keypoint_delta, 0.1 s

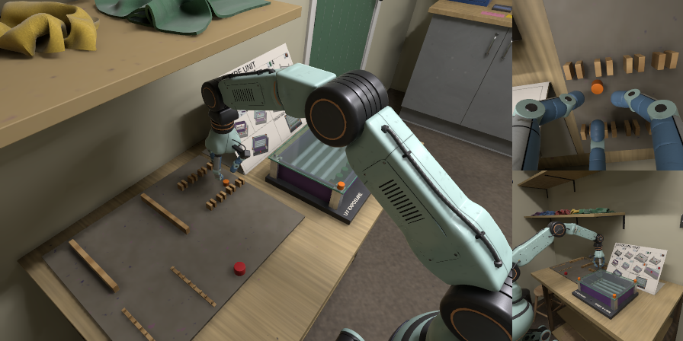R -85 624 713, -3 100 3, -97 -2 -24, 36, tips 0 -26 147, 23 13 147, -23 13 146. Base. Camera 690, 1 66 75, 100 -2 0

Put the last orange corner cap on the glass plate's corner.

R499505500497500504498500498t500500500i500500500m500500500 B500500500
